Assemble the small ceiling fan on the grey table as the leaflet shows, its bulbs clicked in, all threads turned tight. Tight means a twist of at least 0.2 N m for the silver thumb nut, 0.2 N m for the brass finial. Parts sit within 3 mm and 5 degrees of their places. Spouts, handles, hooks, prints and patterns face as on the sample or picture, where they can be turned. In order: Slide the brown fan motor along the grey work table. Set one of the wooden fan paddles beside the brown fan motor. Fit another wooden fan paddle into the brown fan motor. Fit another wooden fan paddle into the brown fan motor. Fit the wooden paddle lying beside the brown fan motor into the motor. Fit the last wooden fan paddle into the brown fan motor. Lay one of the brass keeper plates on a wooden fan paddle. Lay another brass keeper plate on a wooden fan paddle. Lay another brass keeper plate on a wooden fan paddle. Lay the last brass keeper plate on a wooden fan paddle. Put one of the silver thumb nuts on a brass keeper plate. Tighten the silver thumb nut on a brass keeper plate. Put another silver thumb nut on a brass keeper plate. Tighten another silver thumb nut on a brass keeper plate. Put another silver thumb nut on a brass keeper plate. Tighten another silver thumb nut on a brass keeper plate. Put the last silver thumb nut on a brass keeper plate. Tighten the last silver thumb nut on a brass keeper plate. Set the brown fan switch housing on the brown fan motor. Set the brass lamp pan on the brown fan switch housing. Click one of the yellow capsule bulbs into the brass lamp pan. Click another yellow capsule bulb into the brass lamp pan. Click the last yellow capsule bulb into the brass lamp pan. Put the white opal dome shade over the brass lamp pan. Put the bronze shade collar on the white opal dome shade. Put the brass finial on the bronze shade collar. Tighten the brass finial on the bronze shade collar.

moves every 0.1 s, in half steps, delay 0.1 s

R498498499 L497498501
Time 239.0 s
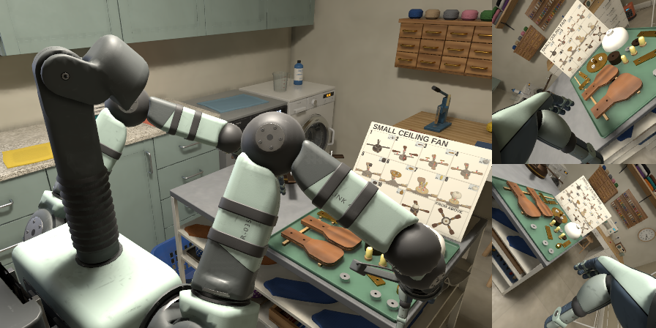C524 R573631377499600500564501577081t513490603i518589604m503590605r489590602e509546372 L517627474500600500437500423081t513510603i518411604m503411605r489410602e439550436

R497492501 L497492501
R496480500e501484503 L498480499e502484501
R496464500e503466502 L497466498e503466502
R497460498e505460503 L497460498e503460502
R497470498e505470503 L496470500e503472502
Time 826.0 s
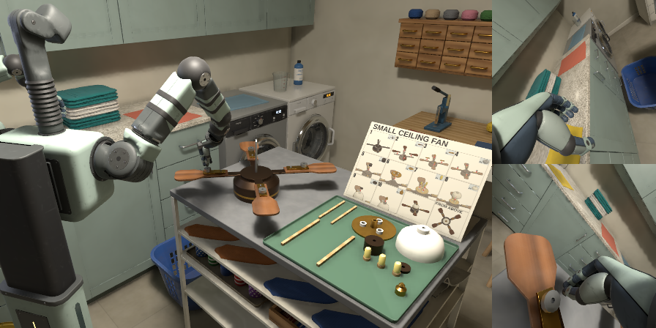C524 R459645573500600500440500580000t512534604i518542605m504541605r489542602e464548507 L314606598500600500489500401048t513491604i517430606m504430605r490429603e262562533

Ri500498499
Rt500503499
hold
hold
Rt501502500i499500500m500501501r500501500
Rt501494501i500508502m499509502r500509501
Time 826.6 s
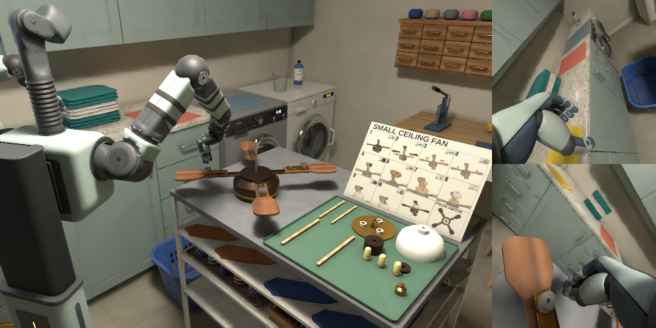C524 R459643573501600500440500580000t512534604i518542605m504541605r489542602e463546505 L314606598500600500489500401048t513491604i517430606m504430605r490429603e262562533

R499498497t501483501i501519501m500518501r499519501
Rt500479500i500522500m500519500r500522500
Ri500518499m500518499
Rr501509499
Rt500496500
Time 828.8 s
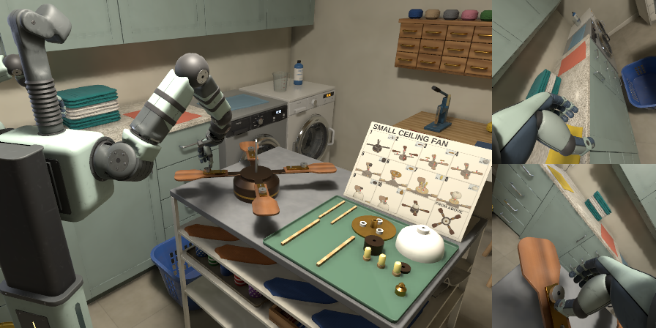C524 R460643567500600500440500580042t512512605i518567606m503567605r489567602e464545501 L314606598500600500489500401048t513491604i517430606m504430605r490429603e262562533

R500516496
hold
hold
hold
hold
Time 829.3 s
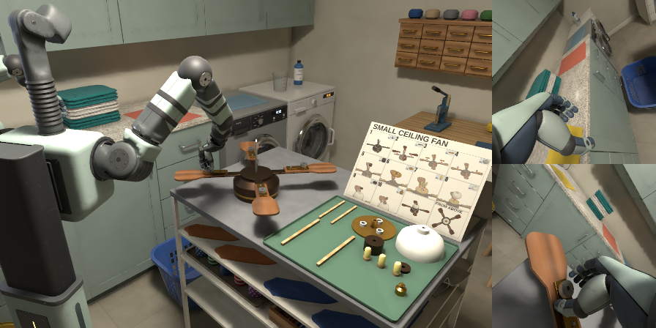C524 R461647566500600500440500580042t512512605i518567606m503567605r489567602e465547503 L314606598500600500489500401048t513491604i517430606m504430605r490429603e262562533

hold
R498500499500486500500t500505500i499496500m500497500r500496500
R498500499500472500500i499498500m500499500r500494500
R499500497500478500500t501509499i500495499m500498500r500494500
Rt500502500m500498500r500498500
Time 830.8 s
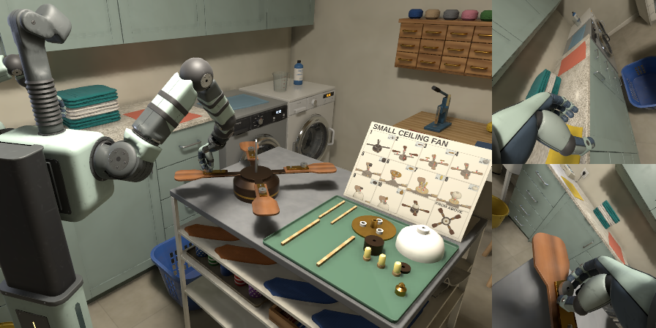C524 R460647566500600500430500572023t513519605i518556605m503553606r489547603e466548504 L314606598500600500490500401048t513491604i517430606m504430605r490429603e262562533

Rt500508499i500495500
Rt500506499
Rt500506499i500495499m500498499
Rt500507499m500497499
Rt500508498i499494498
hold
R499500497500504500500t501511498i499493498m501496499
R499500497500528500500t502519494i500488496m501494498
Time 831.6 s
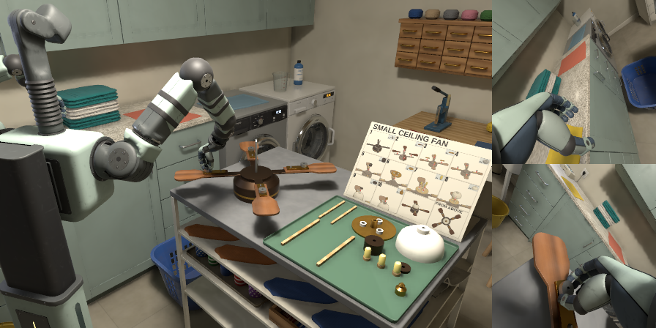C524 R460647566500600500430500572020t513521604i517555605m503553605r489548602e466548504 L314606598500600500489500401048t513491604i517430606m504430605r490429603e262562533

R498498499500554500500t503526491i500484495m501492497
R498498499502566501500t503526490i499484494
R498498499502560501500t505528489i499483493m500491496r500499500
R498498499500536500500t508528489i498484494
R500498500500514500500t512531487i498482493m500489495
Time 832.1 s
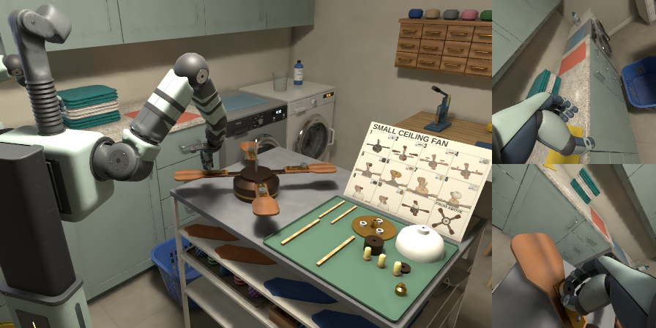C524 R460647566500600500466500594017t507523604i518552605m503553605r489548602e463544501 L314606598500600500489500401048t513491604i517430606m504430605r490429603e262562533

Rt514534485i498481492m501488495
R501498498t515536483i499480492m501487495
R501498498500506500500i499480491m501488495
R497498498500534500500i495480491
R494498498500558500500
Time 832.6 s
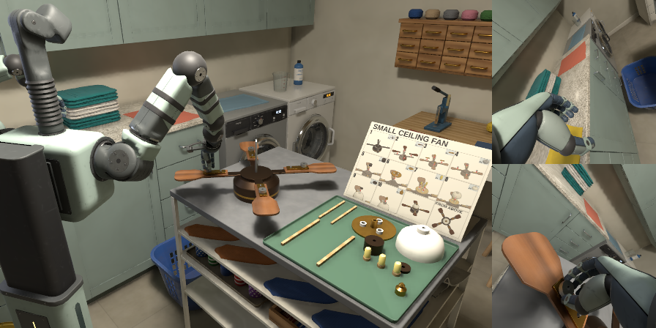C524 R461647566500600500473500596016t507524604i522551605m503552605r489547602e462543501 L315606598500600500489500401048t513491604i517430606m504430605r490429603e262562533

R496498500500546500500t516535482
R496498500500520500500t519535483m500486494
Rt522535482
hold
Rt517528489i495484493m501490496
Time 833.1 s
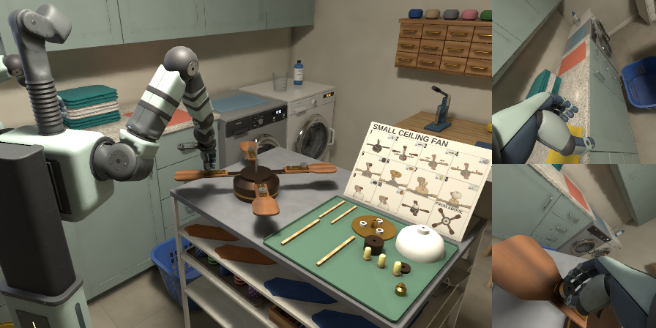C524 R461647566500600500501500600013t503525603i522550605m502552605r489547602e456540503 L314606598500600500489500401048t513491604i517430606m504430605r490429603e262562533

Rt506509498i497494498m501498499
Rt499499500i500499500m501501500
Rt500499500i501499500m501502500r500501500
R497498498i501500500r500502500
Rt502500500i500501500m500501500
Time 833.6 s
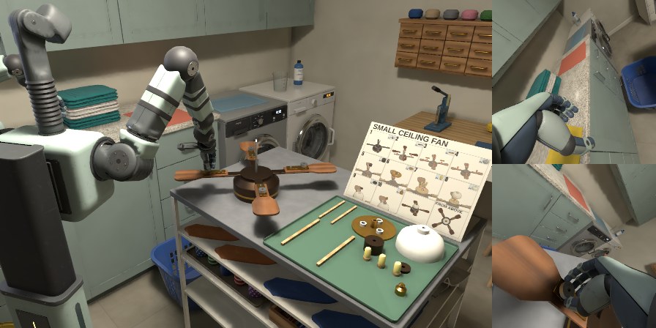C524 R460647566500600500502500600017t501522603i522551605m503554606r489547602e456540503 L314606598500600500489500401048t513491604i517430606m504430605r490429603e262562533

Rt502498500i501503500m500503500r500504500
Rt505495500i500508499m500507499r500509500
Rt510492501i498510500m500509499r500513500
Rt512493501m500505500
Rt507498501i497505500
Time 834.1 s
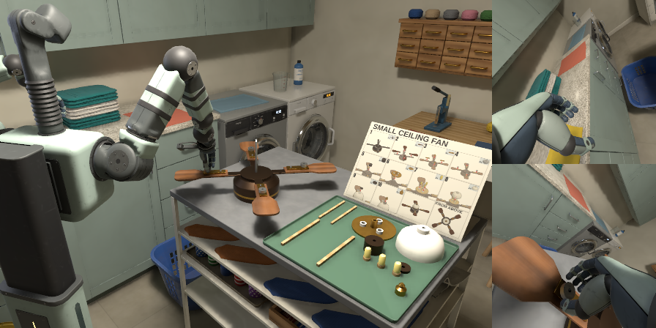C524 R460647566500600500501500600032t508516603i521559605m503562605r489559602e456540503 L314606598500600500490500401048t513491604i517430606m504430605r490429603e262562533

Ri497502500
R502498497500492500500t500502501
R502500497500458500500
R504500498500418500500t500501500m501500500
R505502496500398500500
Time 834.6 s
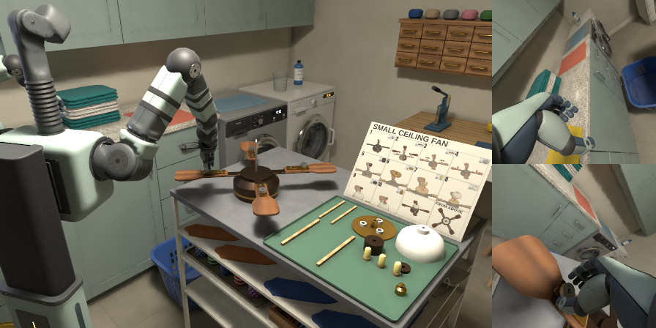C524 R460647566500600500481500598034t513516605i518562605m503562606r489562602e459541502 L314606598500600500489500401048t513491604i517430606m504430605r490429603e262562533

R505500496500400500500
R500500496500436500500
hold
hold
Rt500501500i500499500m500498500r500499500
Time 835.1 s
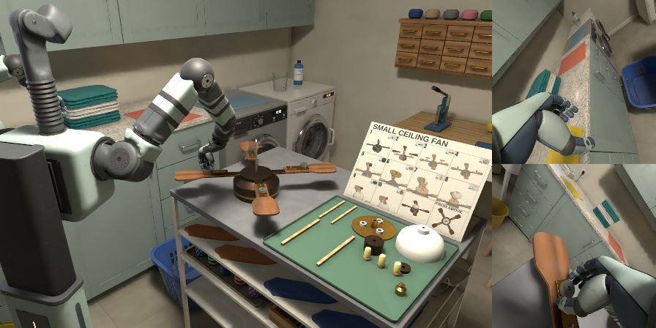C524 R461647566500600500431500572034t513516604i518562605m504562606r489562602e466548504 L314606598500600500489500401048t513491604i517430606m504430605r490429603e262562533

Rt500505500i500496500m500494500r500496500
Ri500496500
Ri500495500m500494500r500496500
Rt500504500i500496500m500494500r500496500
Rt500499500i500496500m500494500r500496500
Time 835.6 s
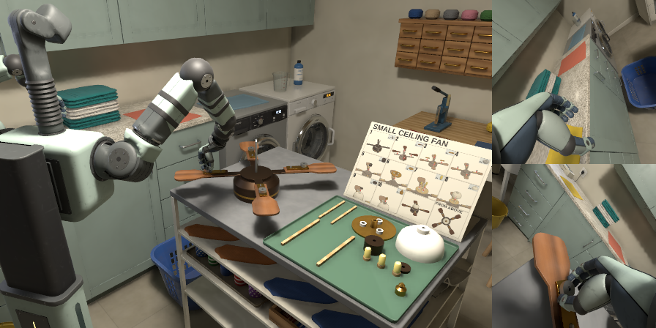C524 R460647566500600500431500573024t513520604i518558605m504556606r489558602e466548504 L314606598500600500489500401048t513491604i517430606m504430605r490429603e262562533

Ri500495500m500499499r500496500
Ri500495500r500496500
Rt500505500i500499500m500497499r500494500
Rt500509498i500497499m500495499
Rt500508499i500498499
Rt500508498i500496498
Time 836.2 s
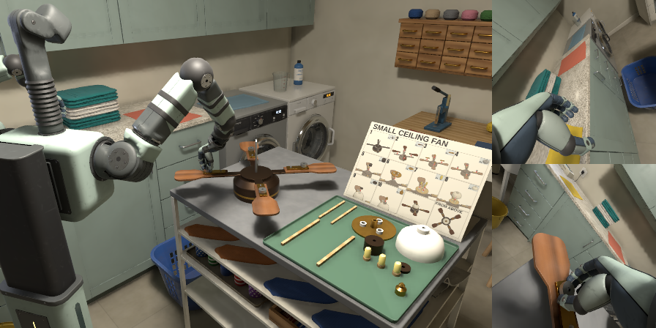C524 R460647566500600500431500573022t513520605i518555606m504554606r489550602e466548504 L314606598500600500490500401048t513491604i517430606m504430605r490429603e262562533

hold
hold
R498498499500528500500t501514496i499492498m500494497
R498498499500556500500t502522492i499488496m500491496
R498496499503566499500t503526491i499486496
R498496499503560499500t505526491m501491497r500499500
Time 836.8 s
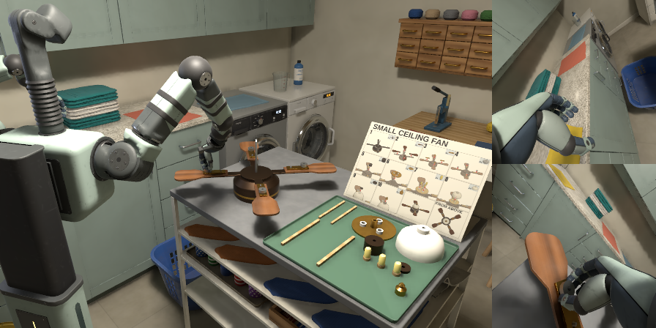C524 R460647566500600499447500585019t511522604i518554605m503553605r489549602e465546502 L314606598500600500489500401048t513491604i517430606m504430605r490429603e262562533

R498496499500538500500t508528489i499485495m501489496
R500498500500514500500t511532486i499483493m501487495
R500498500t513535483i499482492m500486493
hold
R498498499500506500500t514535483
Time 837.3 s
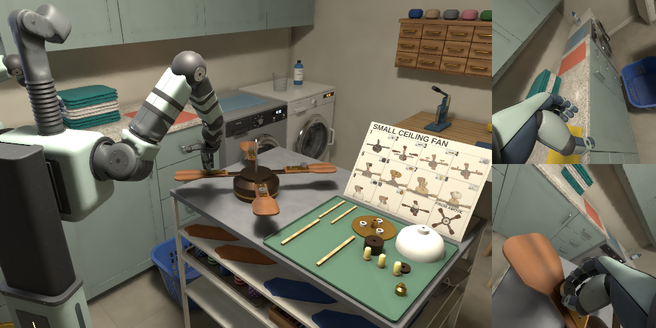C524 R460647566500600500473500596017t506523604i519552605m503553605r489548602e462543501 L314606598500600500489500401048t513491604i517430606m504430605r490429603e262562533

R497498501500534500500
R496496500500558500500
R496496500500546500500t516535482
R497496501500520500500
Rt520535483m502485494
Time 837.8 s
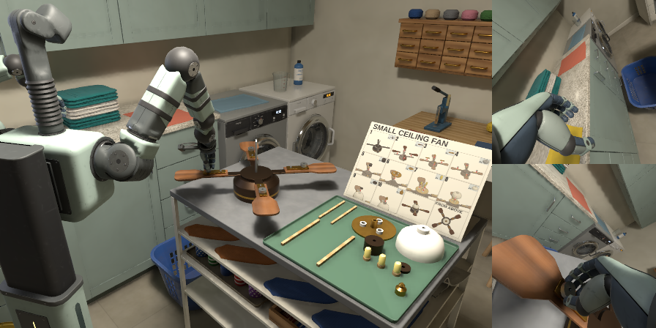C524 R460648566500600500500500600016t503524603i520550604m502554605r489548602e457541503 L314606598500600500489500401048t513491604i517430606m504430605r490429603e262562533

hold
Rt517527489i497487494m501488495
Rt506510498i499496498m500496498
Rt499500500i500501500m499500500
Rt500499500m499501500r500501500
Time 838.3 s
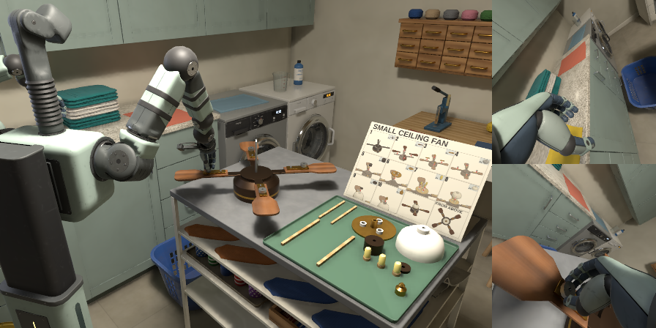C524 R460647566500600500502500600016t503523603i520551604m503554606r489548602e456540503 L314606598500600500489500401048t513491604i517430606m504430605r490429603e262562533

Ri500501500r500502500
Ri500501500m500501500
Rt502499499i500503500m500503499r500504500
Rt505495500i500507500m500506499r500509500
Rt510492501i499510501m501508500r500511500
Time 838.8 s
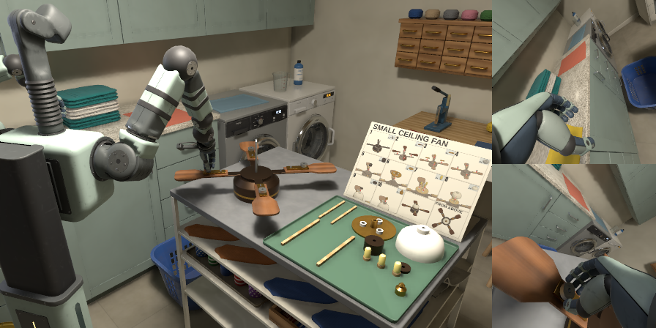C524 R460647566500600500502500600022t502520603i520553604m502556605r489551602e456540503 L314606598500600500489500401048t513491604i517430606m504430605r490429603e262562533

Rt512493501r500511500
Rt507497501i498505501
Rt502501501
R500498496
R499488497
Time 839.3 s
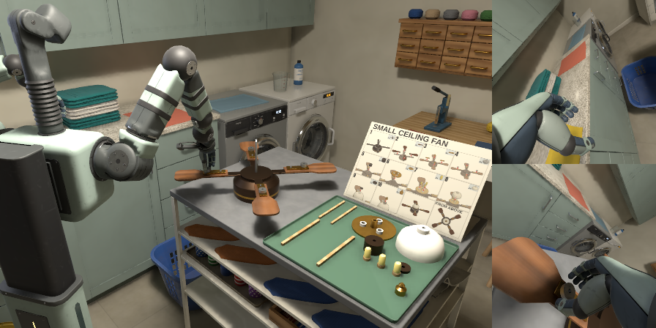C524 R460647566500600500503500600037t512514604i518563605m503563605r489563602e456540503 L314606598500600500490500401048t513491604i517430606m504430605r490429603e262562533

R499476497t500501500
R501468498
R501468498
R501480498
hold
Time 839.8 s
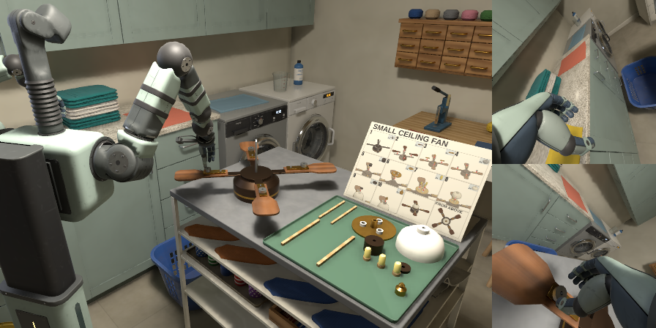C524 R460641566500600500503500600035t512515604i518563605m503563605r489564602e453537499 L314606598500600500489500401048t513491604i517430606m504430605r490429603e262562533

hold
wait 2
Rt500499500i500502500
Rt500494501i500508501m501504500r500495499
R499498497t500485501i501517501m501513501r501482490
Rt500478500i502519500m502521501r502472473
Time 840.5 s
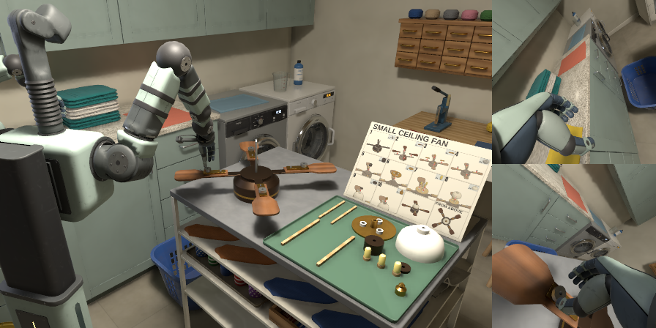C524 R460641566500600500503500600038t512514605i518565606m503564605r489563602e453537499 L314606598500600500489500401048t513491604i517430606m504430605r490429603e262562533

Rt501480498i502518498m502522500r502475461
Rm501515499r501488465
hold
Rm500502499
Rr500500497
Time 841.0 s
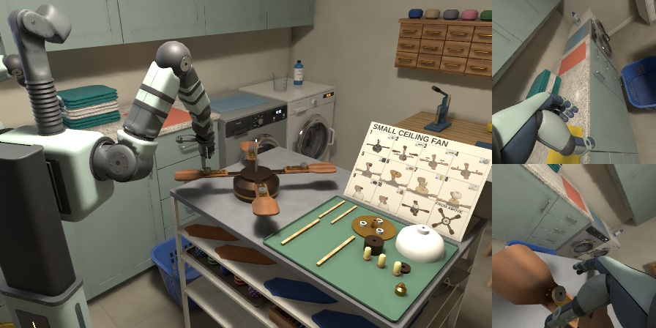C524 R460641566500600500503500600081t513491604i520588605m505589606r491534558e453537499 L314606598500600500489500401048t513491604i517430606m504430605r490429603e262562533

B501497497
B504489488
B507477475
B510465462
B513454450
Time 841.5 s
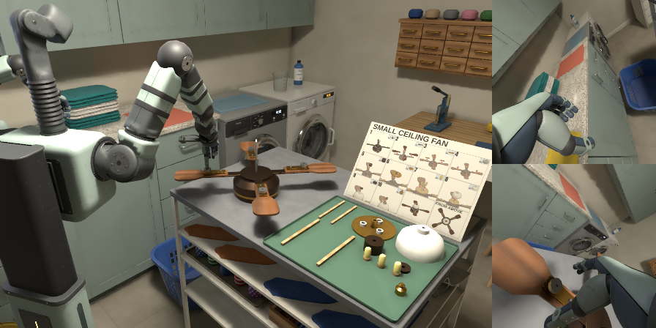C524 R466640563501600500506500600081t513490603i520589604m505590605r491534555e458537496 L321607600501600500486500401048t513491604i517430606m504430605r490429603e268562537

B516446441
B517440434
B517437431
B517435429
B517438432
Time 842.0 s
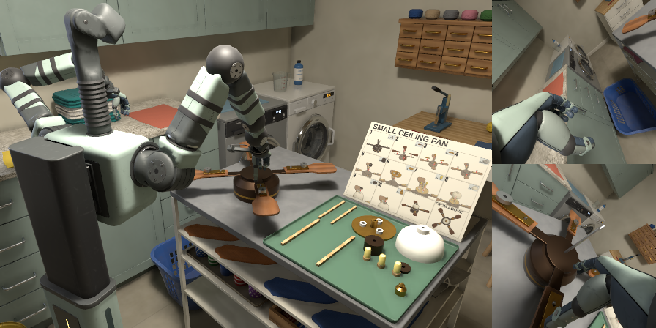C524 R514641537500600500527500596081t513490603i520589604m505590605r491534555e491537474 L381607605500600500465500406048t513491604i517430606m504430605r490429603e314562554

B516442436
B515448443
B512458453
B510468464
B506480478
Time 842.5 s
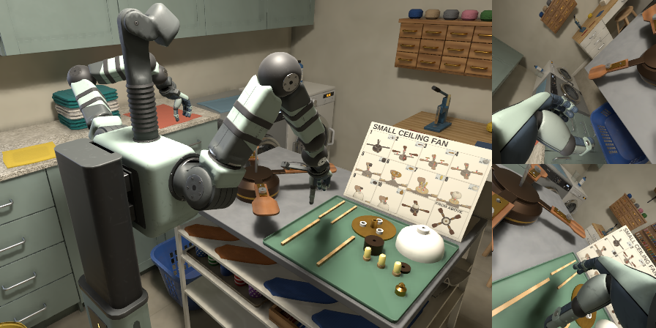C524 R556641500499600500548500588081t513490603i520589604m505590605r491534555e518537444 L441606595500600500445500416048t513491604i517430606m504430605r490429603e363562562

B503492491
hold
hold
hold
hold
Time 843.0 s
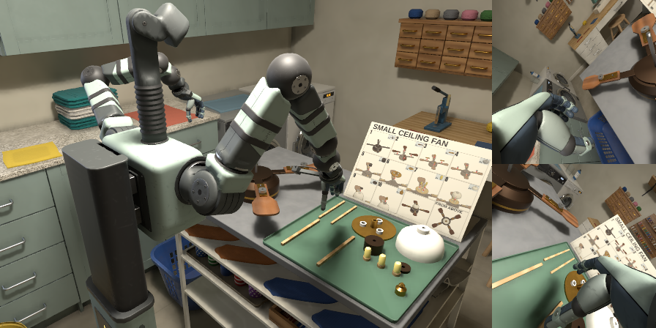C524 R560640494500600500551500586081t513490603i520589604m505590605r491534555e522537439 L449606593500600500442500419048t513491604i517430606m504430605r490429603e372562562

hold
hold
hold
hold
R518504490503492507500t500501500i500498500m500498500
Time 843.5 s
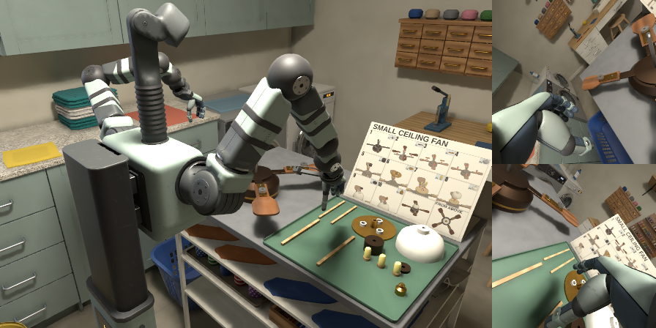C524 R561641493500600500551500586081t513490603i520589604m505590605r491534555e522537439 L450606593500600500442500419048t513491604i517430606m504430605r490429603e372562562

R543512480504484512500t500504501i500495501m500495500
R562520468505478518500t499505501i500495501m500495500
R569520466506474520500t499507501i500494500m500495500
R568520467508474521500t500506500i500495500m500495500
R567518469508474521500t500504501i500499500m500498500
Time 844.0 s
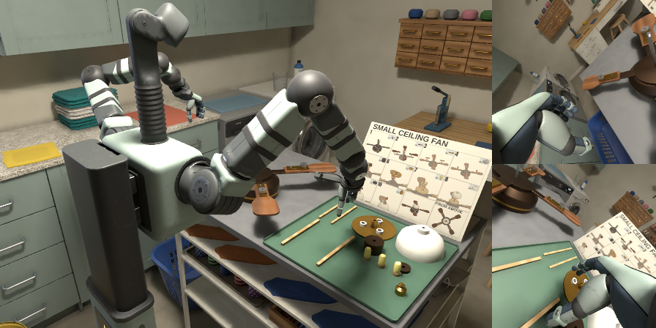C524 R572644489488599502538502592076t513495604i520583606m505584605r491534555e533545432 L450606593500600500442500419048t513491604i517430606m504430605r490429603e372562562

R566518471508474521500t500516501i500493501m500492500r500500499
R566520471508472521500t500501500i500499500m500498500r501500500
R560526472506474520500t500510500i500494500m500495500r500500499
R551532475505474518500t500493499i500503499m500502500r500500501
R534536484504478517500
